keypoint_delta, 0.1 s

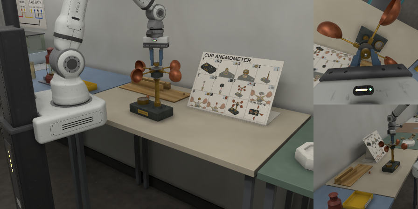R -7 331 1462, 0 100 0, -97 0 23, 29. Base. Camera 594, -1 34 94, 100 2 0

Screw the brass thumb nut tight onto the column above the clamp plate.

R500501502469500497534501502 B500500500
